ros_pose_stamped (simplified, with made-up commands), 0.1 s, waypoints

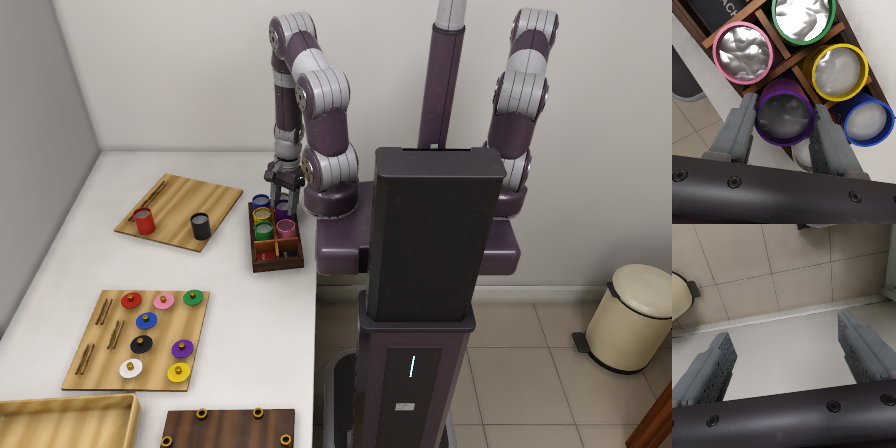R 309 -274 112, 0 0 -100, 0 100 0, 94. L 241 314 88, -15 10 -98, 59 80 -1, 49. Base. Camera -930 191 1072, 74 -1 -67, -1 -100 1
right_pose: {position: {x: 0.3094, y: -0.2741, z: 0.1123}, orientation: {x: 0.000, y: -1.000, z: 0.000, w: 0.001}}
right_gripper: {position: 0.0940}
left_pose: {position: {x: 0.2415, y: 0.3143, z: 0.0880}, orientation: {x: -0.312, y: -0.946, z: -0.025, w: 0.087}}
left_gripper: {position: 0.0485}
base: {forward: 0.0000, left: 0.0000, turn_left: 0.000}

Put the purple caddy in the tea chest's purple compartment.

right_pose: {position: {x: 0.3095, y: -0.2743, z: 0.1122}, orientation: {x: 0.000, y: -1.000, z: 0.000, w: 0.000}}
left_pose: {position: {x: 0.2409, y: 0.3146, z: 0.0703}, orientation: {x: -0.312, y: -0.946, z: -0.026, w: 0.088}}
left_gripper: {position: 0.0426}
base: {forward: 0.0001, left: 0.0000, turn_left: 0.000}
